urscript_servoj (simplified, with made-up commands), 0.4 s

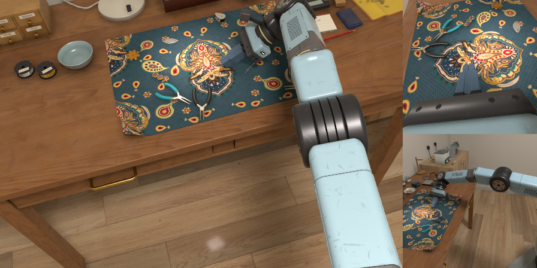R joints 56 83 -13 27 65 86 63, 786 -685 33, 63 49 -61, 66 -74 9, 0. Camera 383 13 873, 34 -45 -83, -86 -50 -8
servoj([0.9729, 1.4400, -0.2245, 0.4733, 1.1409, 1.5028, 1.0960])
rq_move(255)

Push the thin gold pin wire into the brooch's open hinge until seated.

servoj([0.9805, 1.4804, -0.2341, 0.3837, 1.1239, 1.5369, 1.1240])
rq_move(251)
